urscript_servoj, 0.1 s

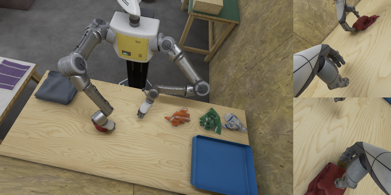R joints 106 23 -135 91 129 -24 -25, 618 -96 64, -8 -46 -88, 14 87 -47, 60, tips 12 13 134, 24 89 135, 6 89 135, -11 89 131. L joints 41 61 -81 137 12 -67 75, 470 155 78, 0 0 -100, -92 39 0, 43, tips 14 -21 134, 25 -80 135, 6 -81 135, -11 -81 131. Torso joints 771. Base. Camera 835 178 1150, -43 -1 -90, -18 98 8
servoj([1.8544, 0.3961, -2.3604, 1.5847, 2.2560, -0.4201, -0.4346]) # right
rq_move(108) # right
set_thumb([0.012, 0.013, 0.134]) # right
set_index([0.024, 0.089, 0.135]) # right
set_middle([0.006, 0.089, 0.135]) # right
set_ring([-0.011, 0.089, 0.131]) # right
servoj([0.7153, 1.0707, -1.4081, 2.3983, 0.2040, -1.1611, 1.3170]) # left
rq_move(149) # left
set_thumb([0.014, -0.021, 0.134]) # left
set_index([0.025, -0.080, 0.135]) # left
set_middle([0.006, -0.081, 0.135]) # left
set_ring([-0.011, -0.081, 0.131]) # left
set_torso([0.771])
set_base([0.000, 0.000, 0.0000])

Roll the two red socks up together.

servoj([1.8148, 0.3483, -2.3591, 1.5382, 2.1735, -0.4753, -0.3493]) # right
set_thumb([0.012, 0.013, 0.133]) # right
set_index([0.025, 0.089, 0.135]) # right
servoj([0.7153, 1.0695, -1.4083, 2.3979, 0.2038, -1.1615, 1.3172]) # left
set_middle([0.006, -0.080, 0.135]) # left
